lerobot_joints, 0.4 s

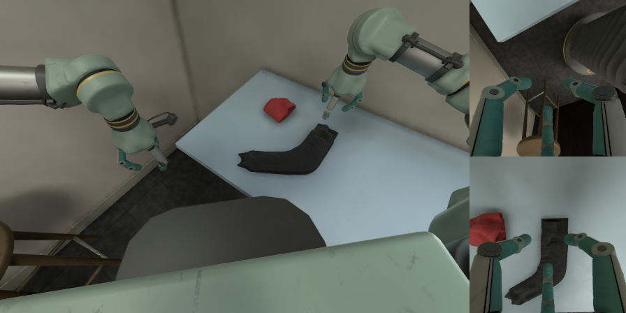R joints 82 59 -74 100 119 -122 -113, 515 -389 949, 12 -12 -99, -97 -23 -9, 62, tips 0 -39 147, 34 20 147, -34 20 146. L joints 105 42 -109 125 -113 92 -75, 401 176 931, 0 1 -100, -63 -78 0, 60, tips 0 38 147, 33 -19 147, -33 -19 147. Torso joints 341. Base. Head -8 56. Camera 96 -10 1363, 55 -8 -83, -14 -99 0
{"right_j1.pos": 81.6, "right_j2.pos": 58.8, "right_j3.pos": -74.2, "right_j4.pos": 99.9, "right_j5.pos": 118.8, "right_j6.pos": -121.5, "right_j7.pos": -112.6, "right_grip.pos": 44, "right_thumb_x.pos": 0.0, "right_thumb_y.pos": -38.7, "right_thumb_z.pos": 146.5, "right_index_x.pos": 33.9, "right_index_y.pos": 19.5, "right_index_z.pos": 146.6, "right_middle_x.pos": -33.6, "right_middle_y.pos": 19.8, "right_middle_z.pos": 146.4, "left_j1.pos": 105.0, "left_j2.pos": 41.6, "left_j3.pos": -108.8, "left_j4.pos": 125.1, "left_j5.pos": -113.2, "left_j6.pos": 91.7, "left_j7.pos": -75.2, "left_grip.pos": 42, "left_thumb_x.pos": 0.0, "left_thumb_y.pos": 37.8, "left_thumb_z.pos": 146.8, "left_index_x.pos": 33.1, "left_index_y.pos": -19.2, "left_index_z.pos": 146.6, "left_middle_x.pos": -32.9, "left_middle_y.pos": -18.9, "left_middle_z.pos": 146.8, "t1.pos": 341.2, "forward.pos": 0.0, "left.pos": 0.0, "turn_left.pos": 0.0, "pan.pos": -8.1, "tilt.pos": 56.0}

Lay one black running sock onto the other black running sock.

{"right_j1.pos": 83.1, "right_j2.pos": 57.8, "right_j3.pos": -76.6, "right_j4.pos": 101.4, "right_j5.pos": 120.0, "right_j6.pos": -121.5, "right_j7.pos": -103.1, "right_grip.pos": 42, "right_thumb_x.pos": 0.0, "right_thumb_y.pos": -36.6, "right_thumb_z.pos": 146.0, "right_index_x.pos": 30.9, "right_index_y.pos": 18.0, "right_index_z.pos": 146.1, "right_middle_x.pos": -31.1, "right_middle_y.pos": 17.8, "right_middle_z.pos": 145.9, "left_j1.pos": 105.0, "left_j2.pos": 41.6, "left_j3.pos": -108.8, "left_j4.pos": 125.0, "left_j5.pos": -113.2, "left_j6.pos": 91.7, "left_j7.pos": -75.2, "left_grip.pos": 42, "left_thumb_x.pos": 0.0, "left_thumb_y.pos": 37.6, "left_thumb_z.pos": 146.8, "left_index_x.pos": 33.2, "left_index_y.pos": -19.3, "left_index_z.pos": 146.5, "left_middle_x.pos": -32.9, "left_middle_y.pos": -19.0, "left_middle_z.pos": 146.7, "t1.pos": 341.2, "forward.pos": 0.0, "left.pos": 0.0, "turn_left.pos": 0.0, "pan.pos": -8.2, "tilt.pos": 56.0}
